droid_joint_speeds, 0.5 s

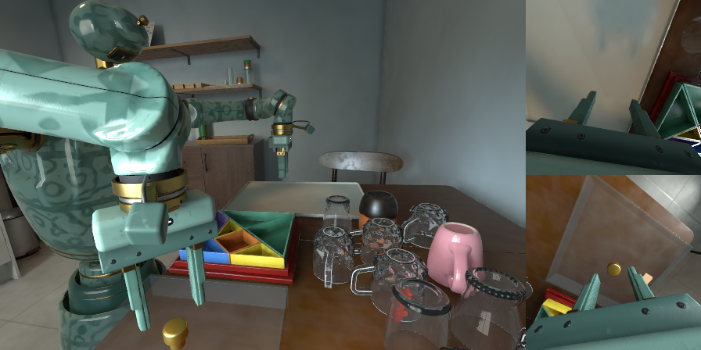R joints 127 49 -119 98 -105 90 -129, 554 -286 103, 1 -1 -100, -55 -84 0, 50. L joints 107 60 -90 113 128 -111 100, 496 287 116, 0 -1 -100, 19 -98 0, 60. Torso joints 186. Base. Camera 754 -465 310, -39 89 -25, 92 39 -5

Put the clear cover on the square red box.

[0.00, 0.00, 0.00, 0.00, 0.00, 0.00, 0.00, 0.55, 0.00, 0.02, 0.00, 0.00, 0.00, 0.00, -0.02, 0.46, 0.000, 0.000, 0.000, 0.000]
